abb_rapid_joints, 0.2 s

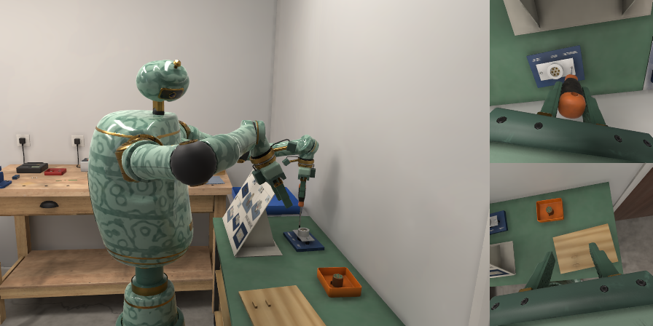R joints 110 57 -93 129 108 -94 -93, 439 -200 353, 46 12 -88, 25 -97 0, 59. L joints 70 36 -48 60 108 -132 -127, 567 362 207, -4 1 -100, 17 99 0, 32. Torso joints 428. Base. Camera 343 -1260 686, -2 98 -21, 100 2 4
T_ROB_R: MoveAbsJ [110.2,57.4,-92.6,129.3,107.9,-93.5,-92.6], vmax, fine, tool0;
T_ROB_R: g_MoveTo 58.6;
T_ROB_L: MoveAbsJ [69.5,35.5,-48.2,60.4,107.7,-132.3,-127.1], vmax, fine, tool0;
T_ROB_L: g_MoveTo 31.6;
Set_torso [428.3];
Set_base [0.0,0.0,0.0];

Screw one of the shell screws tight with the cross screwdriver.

T_ROB_L: MoveAbsJ [70.8,36.7,-51.1,60.2,109.3,-129.8,-100.9], vmax, fine, tool0;
T_ROB_L: g_MoveTo 0.0;
